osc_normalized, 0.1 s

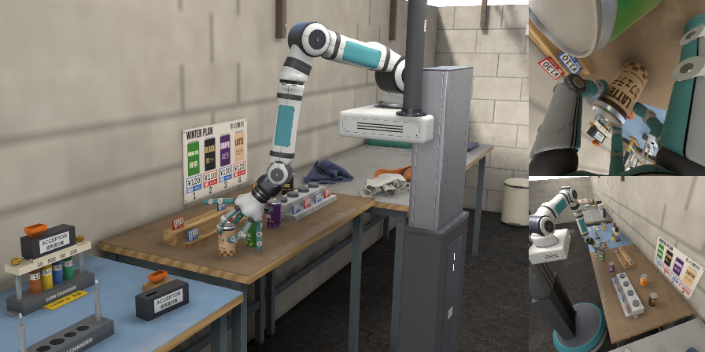R 419 449 80, 58 28 -76, -44 90 0, 52, tips 0 -35 146, 113 -36 129, 20 28 146, -19 27 146, -113 -36 129. Base. Camera -679 1888 656, 54 -81 -21, -83 -56 0

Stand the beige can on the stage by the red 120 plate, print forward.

[0.000, 0.002, 0.003, 0.000, 0.000, 0.000, 0.56, 0.000, 0.022, -0.008, -0.010, 0.003, 0.007, -0.010, -0.014, -0.008, 0.008, -0.017, -0.008, 0.009, 0.003, 0.006, 0.000, 0.000, 0.000]
